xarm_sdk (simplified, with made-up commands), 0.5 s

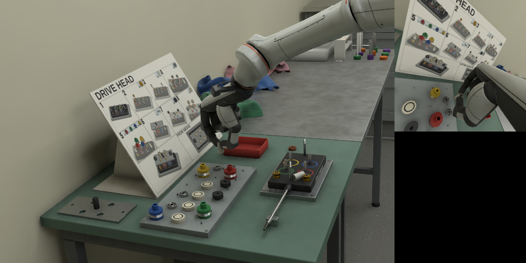R 588 -405 68, 1 -2 -100, 68 -74 2, 0, tips 25 50 154, 26 81 156, 9 62 92, -14 58 82, -31 59 75. Base. Camera 444 875 599, 15 -93 -35, -99 -12 -9
arm.set_servo_cartesian([588.1, -404.6, 67.6, 178.9, 0.2, 42.6])
arm.set_gripper_position(0)
arm.move_thumb(24.6, 49.8, 153.7)
arm.move_index(25.8, 80.5, 156.5)
arm.move_middle(9.2, 61.9, 92.2)
arm.move_ring(-13.9, 58.4, 82.3)
arm.move_little(-30.7, 59.0, 74.9)
base.move(0.0, 0.0, 0.0)

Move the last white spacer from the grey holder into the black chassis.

arm.set_servo_cartesian([470.9, -409.3, 101.2, 178.5, 0.1, 42.6])
arm.move_thumb(25.2, 57.3, 150.2)
arm.move_index(26.9, 72.8, 152.8)
arm.move_middle(9.2, 64.5, 88.8)
arm.move_ring(-14.8, 60.7, 79.9)
arm.move_little(-31.0, 59.4, 71.8)
base.move(-0.1, -0.1, 0.0)
